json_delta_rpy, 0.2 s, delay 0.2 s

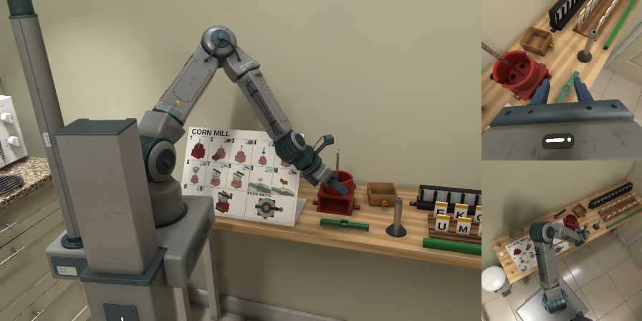R 305 -488 139, 30 -63 -72, -89 -45 2, 48. Base. Camera -849 -429 727, 90 19 -39, 18 -98 -6

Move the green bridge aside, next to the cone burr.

{"arm": {"position": {"x": -0.7, "y": -2.5, "z": -24.5}, "rotation": {"roll": 2.8, "pitch": 0.4, "yaw": -2.0}}}
